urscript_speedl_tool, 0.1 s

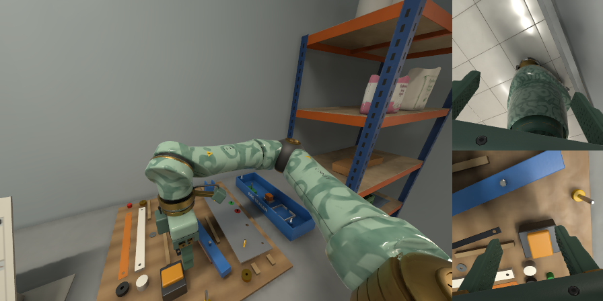R -96 330 247, 0 100 1, 45 1 -89, 64. L -369 362 -222, 5 100 -5, 25 3 97, 110. Base. Head -46 20. Camera 425, 0 35 94, 100 0 0

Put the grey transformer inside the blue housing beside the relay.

speedl(in_tool([-0.070, 0.024, 0.075, 0.00, 0.00, 0.00]), a=5) # right
rq_move(105) # right
speedl(in_tool([0.000, 0.000, 0.000, 0.00, 0.00, 0.00]), a=5) # left
rq_move(0) # left
set_base([0.000, 0.000, 0.00])
set_head([0.00, 0.00])
